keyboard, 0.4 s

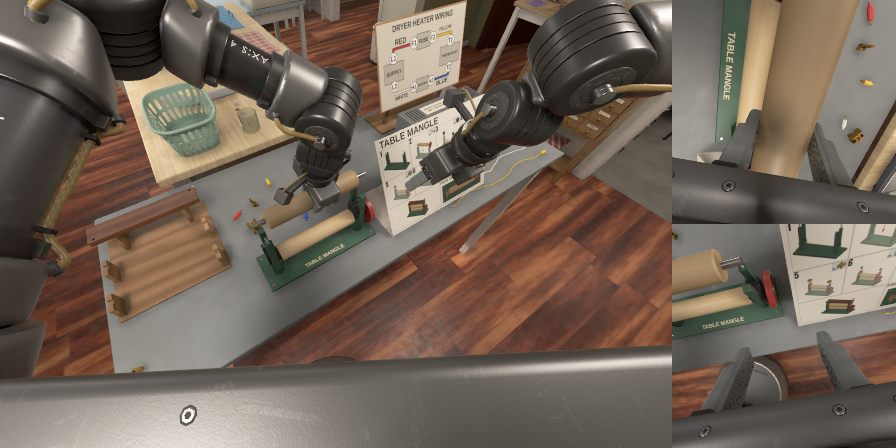R 183 384 371, -23 91 36, 84 0 54, 64. L -56 471 386, -17 95 26, -51 -31 80, 45. Base. Camera 692, 0 83 56, 100 0 0

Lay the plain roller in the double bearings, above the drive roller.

L> a1 f40 s1 x10
